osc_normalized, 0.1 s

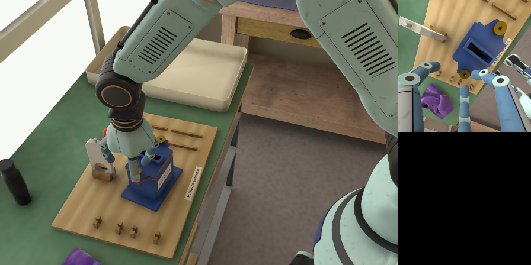R 440 183 147, 7 -5 -100, -95 -31 -5, 52, tips 0 -59 147, 20 12 147, -17 10 146. Base. Camera 4 525 814, 42 -55 -72, -79 -62 1

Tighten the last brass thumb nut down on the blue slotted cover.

[0.006, -0.008, -0.001, 0.031, 0.040, -0.033, 0.20, 0.000, 0.000, 0.000, 0.000, 0.000, 0.000, 0.000, 0.000, 0.000, 0.000, 0.000, 0.000]
